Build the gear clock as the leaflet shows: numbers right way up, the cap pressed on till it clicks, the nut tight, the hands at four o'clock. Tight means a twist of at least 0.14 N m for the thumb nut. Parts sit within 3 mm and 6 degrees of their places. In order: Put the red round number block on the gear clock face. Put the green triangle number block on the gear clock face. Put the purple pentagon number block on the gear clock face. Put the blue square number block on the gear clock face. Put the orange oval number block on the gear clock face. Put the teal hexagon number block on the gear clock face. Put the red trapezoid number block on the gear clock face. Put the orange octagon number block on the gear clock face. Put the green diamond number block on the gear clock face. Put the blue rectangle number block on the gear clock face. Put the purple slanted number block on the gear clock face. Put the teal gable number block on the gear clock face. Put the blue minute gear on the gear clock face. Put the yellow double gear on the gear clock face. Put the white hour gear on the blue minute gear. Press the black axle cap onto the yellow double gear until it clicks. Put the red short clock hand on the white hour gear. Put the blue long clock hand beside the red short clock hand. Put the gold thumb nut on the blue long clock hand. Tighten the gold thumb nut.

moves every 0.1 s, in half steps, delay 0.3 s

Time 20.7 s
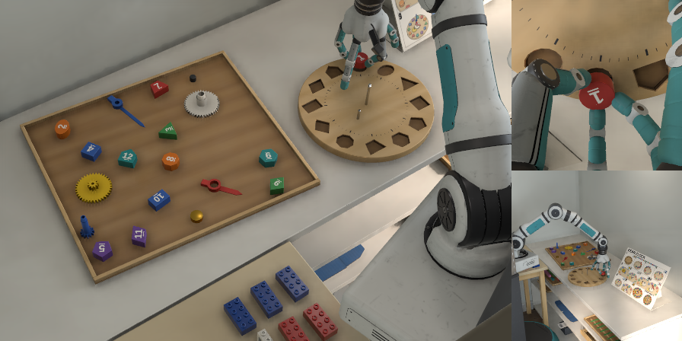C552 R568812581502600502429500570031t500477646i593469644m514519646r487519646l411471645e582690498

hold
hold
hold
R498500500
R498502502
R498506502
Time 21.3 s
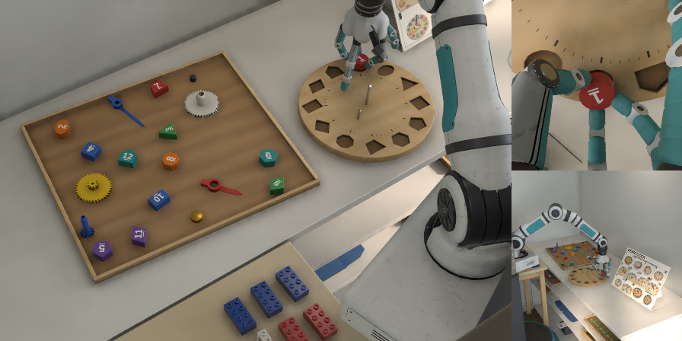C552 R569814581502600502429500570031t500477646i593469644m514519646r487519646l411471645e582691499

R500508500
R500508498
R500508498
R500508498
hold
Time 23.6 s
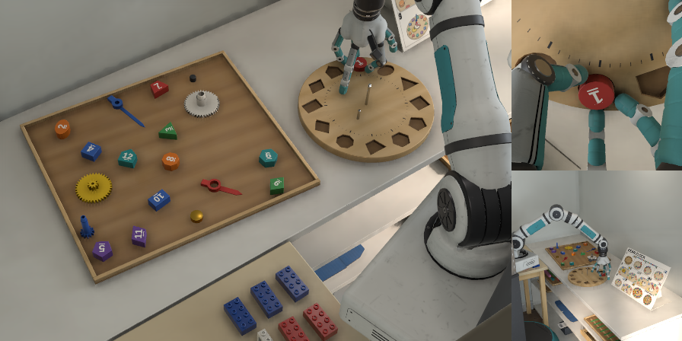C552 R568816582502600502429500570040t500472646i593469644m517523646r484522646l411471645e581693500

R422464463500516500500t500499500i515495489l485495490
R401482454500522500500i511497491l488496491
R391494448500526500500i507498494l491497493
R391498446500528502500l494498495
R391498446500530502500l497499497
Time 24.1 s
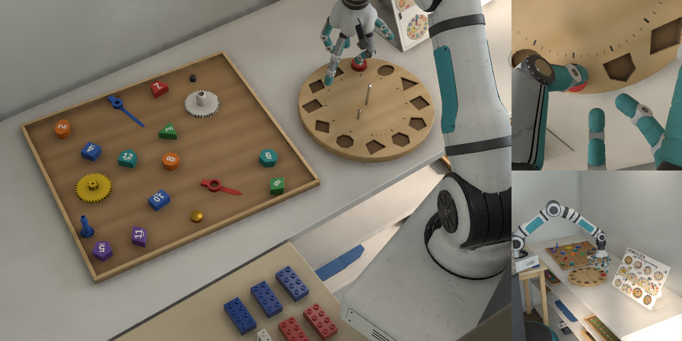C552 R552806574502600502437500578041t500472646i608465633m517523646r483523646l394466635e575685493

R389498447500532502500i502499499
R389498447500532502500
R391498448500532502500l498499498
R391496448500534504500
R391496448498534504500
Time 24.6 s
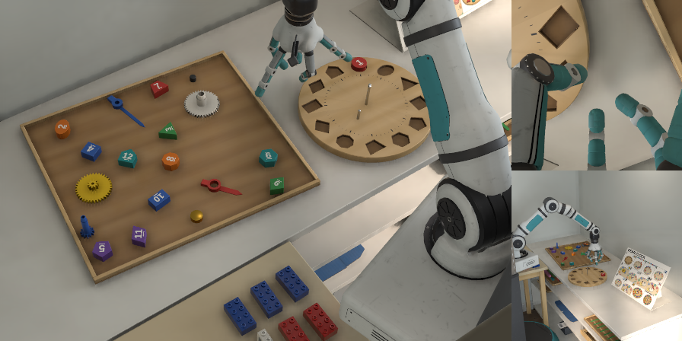C552 R521806560502600502462499593041t500472646i613463629m517523646r483523647l391465633e561685486

R391498448498532502500l496499496
R391498450500532502500
R391498450500530502500
R391498448500528502500
R399498450500524502500
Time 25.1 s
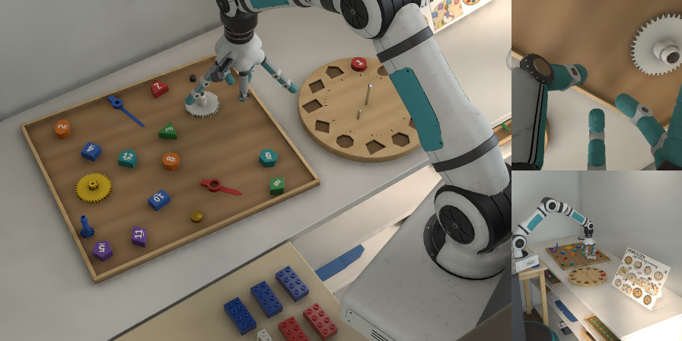C552 R490805545501600501493500600041t500471646i613463629m517523646r483523647l390464632e547689480

R408500457500520502500
R430508466500516502500
R455518477500508502500
R479516491500504502500
R492506498
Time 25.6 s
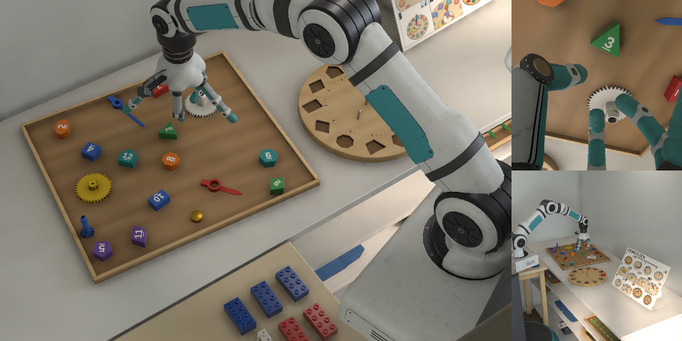C552 R465806533501600500514500599041t500471646i613463629m517523646r483523647l390464632e535698475

hold
hold
R504498500
hold
hold
R506498502
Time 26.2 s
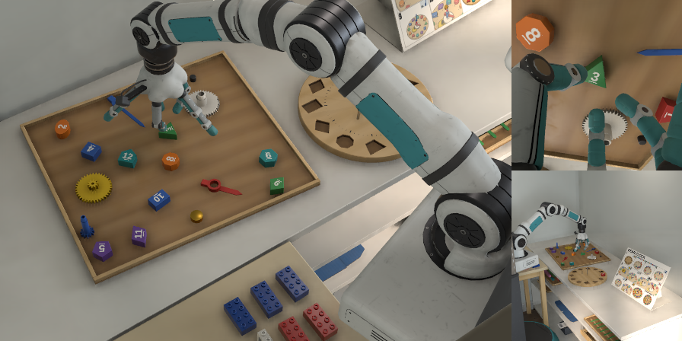C552 R460809531500600500517500599041t500471646i613463629m517523646r483523647l390464632e533700475

hold
hold
hold
R502508500500498500500t500502501m499499501r502497500
R504518500500496500500t500504501m498497501r503496500
R504526500500496500500t500504500m497497500
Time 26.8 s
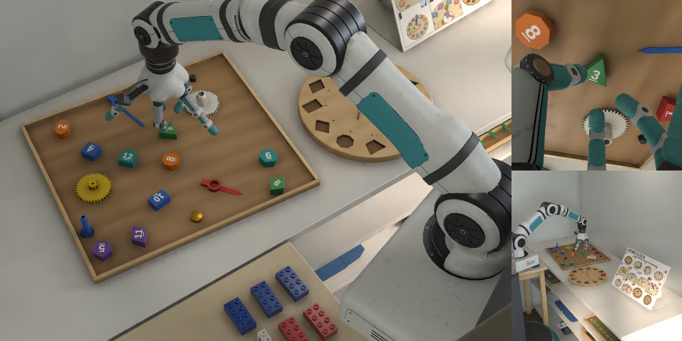C552 R461809532500600500517500599041t500472646i613463629m517523646r483523647l390464632e533700475

R502530500t500503499i499501501m498498499r502498499l497499497
R502530500500498502500t500507497i496502504m496495498r504495498l499500499
R502526500500496502500t500501500i500501500m500499500r501499500l497499497
R502518500t500503499i499500501m498498499r501498499l498499498
R502510498t500497501i502499498m501501501r499502501l496499496
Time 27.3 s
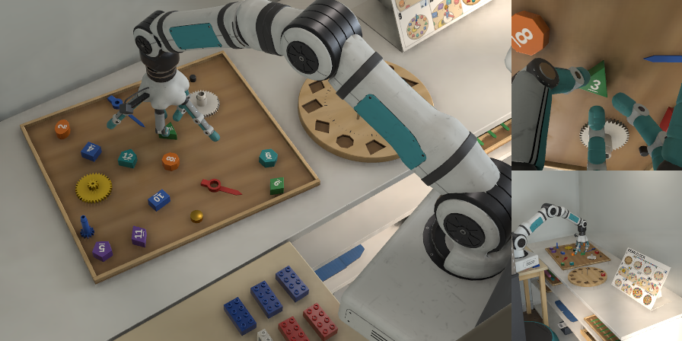C552 R461817532500600500514500599028t500479645i611464631m513518646r487518645l391465633e531704477

Rt500498501r499502501
R502500500
hold
hold
Rt500502500m499499500r501499500
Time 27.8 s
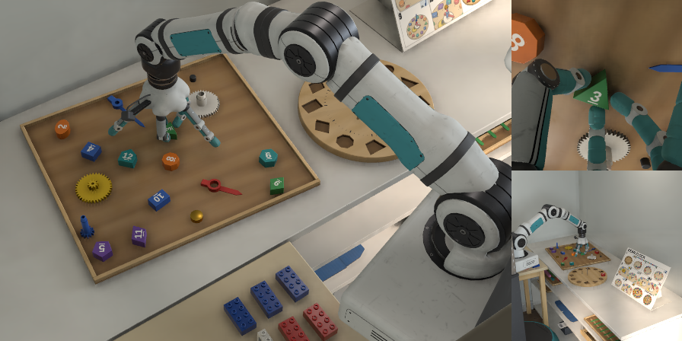C552 R461819532500600500513500599031t500477646i613464629m514519646r487519646l391465633e531705477

Rt500505500m497496500r502496500
Rt500505500r503496500
Rt500505500m497496500r503496500
Rt500501500m500499500r500499500
Rt500505497i498500501m497496497r503496497l497499497
Rt500511494i494502505m494492495r506492495l500499500
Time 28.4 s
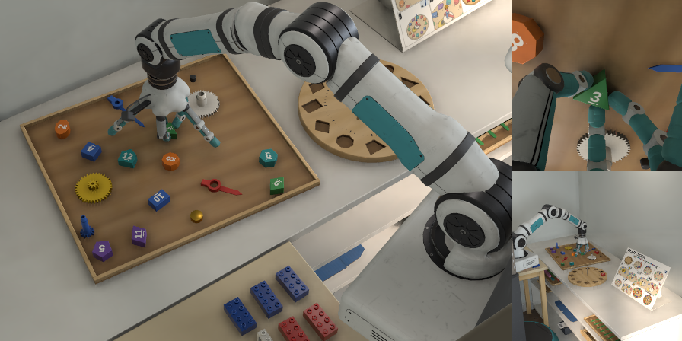C552 R461819532500600500513500599023t500481647i613463629m512516647r488516647l391465633e531705477

Rt500514492i494502505m492490493r508490493l503501503
R504492500i494502505l505502504
R506466500i494502505m492490494r508490494l506502505
R514438503500502500500i494502505l505502504
R539428510500508500500i494502504l505501503
R571436518500516500500i494502504l503501502
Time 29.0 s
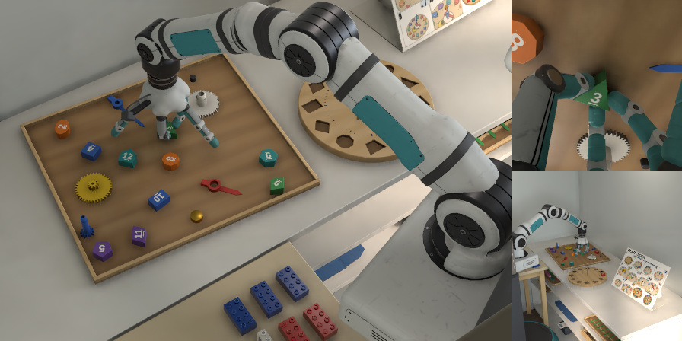C552 R461817532500600500513500599021t500483646i605466636m511515646r489515646l396466637e532704477

R601460526500524500500i494502504l502500501
R622484531498532500500i493502504l504501502
R630496534498536500500
R630498534500538498500i496501502l504501502
R628500534500540498500i496501502l504502502
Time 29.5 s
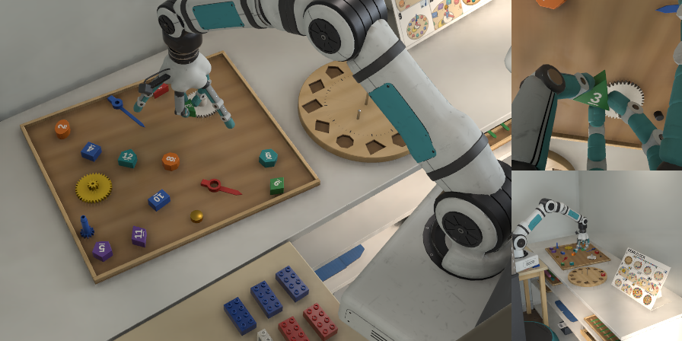C552 R479804536499600500527500596021t500483646i597468641m511515646r489515646l401468640e545688476

R628500534500542498500
R630498534500544500500i497501501l504502502
R630498534500544500500l504501502
R628498534500544498500
R628498534500544498500
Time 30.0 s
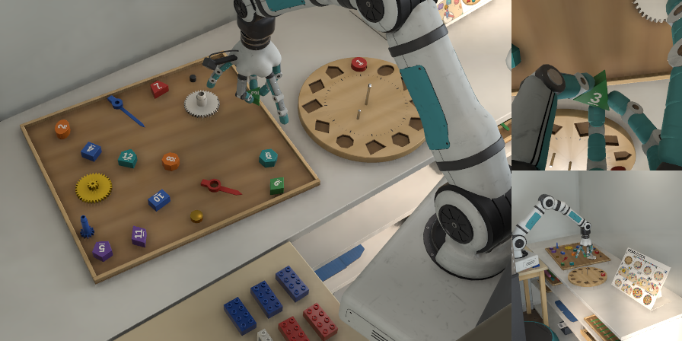C552 R518804547499600500565500576021t500483646i590471645m511515646r489515646l408470644e562678479

R628498532500544498500
R628498532500542498500
R628498532500540498500
R628498534500540500500m491491493r509490493
R628498534500538500500
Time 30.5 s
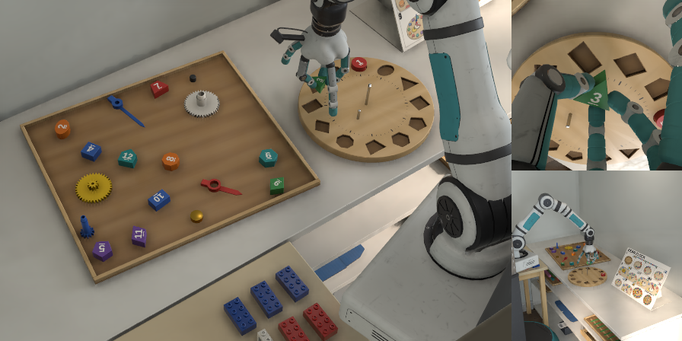C552 R553804557500600500590500543021t500483646i589471645m511515646r489515646l410471645e577675482

R626500531500534498500
R615512527500528498500
R595528524502522498500
R559544513502512498500
R526548506
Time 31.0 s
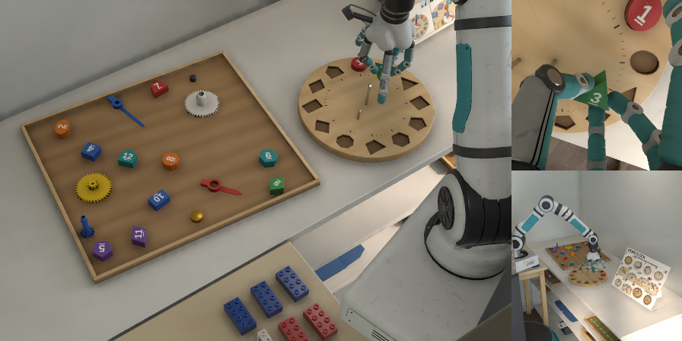C552 R585804565499600499599501512021t500483646i589471645m511515646r489515646l411471645e592677488

R506530500
R500508498
hold
hold
hold
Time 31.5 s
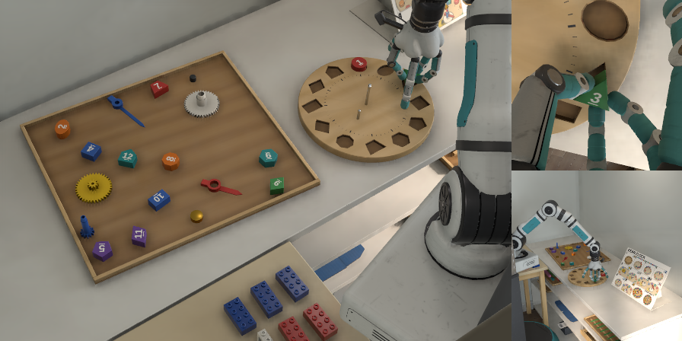C552 R596814568500600500600500504021t500483646i589471645m511515646r489515646l411471645e595683493

hold
R496498496
hold
hold
hold
hold
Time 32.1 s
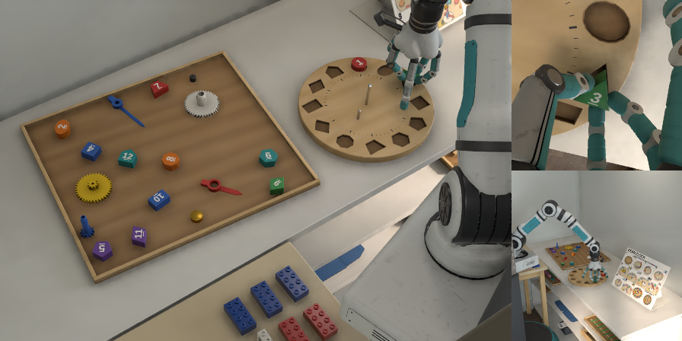C552 R595814568500600500600500505021t500483646i589471645m511515646r489515646l411471645e595682493

R500500498504496496500
R498502498504496494500
R498506498502498496500
R500508498
R502510498
R502508498
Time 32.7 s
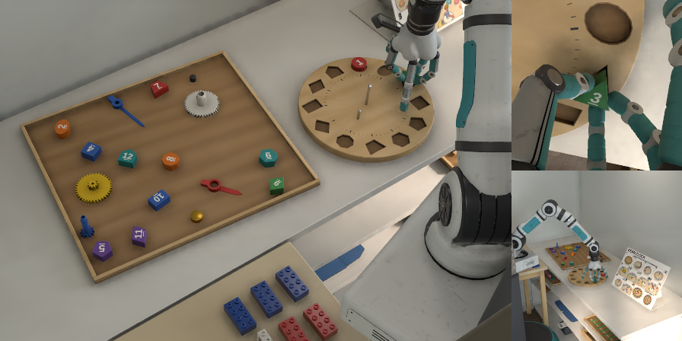C552 R595816568503600502600497507021t500483646i589471645m511515646r489515646l411471645e594682493

R502506498
hold
Rt500512494m491492494r510491493
hold
hold
